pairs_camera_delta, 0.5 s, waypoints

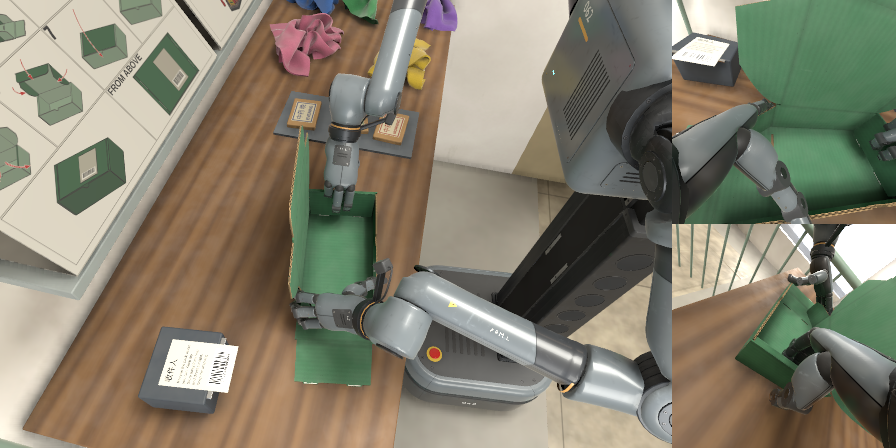R 16 -63 959, -8 49 87, -12 86 -50, 36, tips 16 21 123, 26 73 124, 6 73 125, -13 38 64. L 5 121 836, 9 -21 97, 97 -22 -13, 96, tips 17 37 106, 32 -130 106, 6 -131 107, -21 -131 104. Base. Camera 808, 2 -56 -83

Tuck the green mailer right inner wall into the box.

R: position x=+1 y=+2 z=+13 rotation rx=-4.0 ry=+3.2 rz=-0.9 grip=-1 thumb thumb_x=+0 thumb_y=+0 thumb_z=+0 index index_x=+0 index_y=+0 index_z=+0 middle middle_x=+0 middle_y=-2 middle_z=-1 ring ring_x=+0 ring_y=+5 ring_z=+11 | L: position x=-3 y=+6 z=+8 rotation rx=-0.2 ry=-0.8 rz=+0.8 thumb thumb_x=-10 thumb_y=-6 thumb_z=+3 index index_x=+0 index_y=+2 index_z=+2 middle middle_x=+0 middle_y=+0 middle_z=+0 ring ring_x=+0 ring_y=+0 ring_z=-1 | base forward=+0 left=+0 turn_left=+0.0
